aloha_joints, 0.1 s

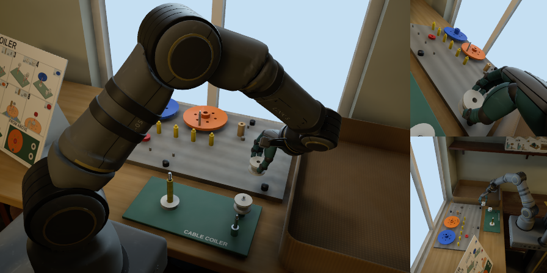R joints 45 32 -3 98 54 63 -97, 432 -207 116, -4 30 -95, 92 39 8, 33, tips 12 16 105, 20 61 105, 5 61 105. Torso joints 574. Base. Camera -213 -290 613, 78 26 -56, 34 -94 4
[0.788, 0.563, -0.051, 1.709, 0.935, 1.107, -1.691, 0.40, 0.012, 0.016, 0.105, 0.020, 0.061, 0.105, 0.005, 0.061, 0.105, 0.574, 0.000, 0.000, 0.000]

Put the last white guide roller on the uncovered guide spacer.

[0.858, 0.513, -0.070, 1.789, 0.800, 1.271, -1.880, 0.23, 0.013, 0.023, 0.103, 0.019, 0.057, 0.105, 0.005, 0.057, 0.104, 0.574, 0.000, 0.000, 0.000]
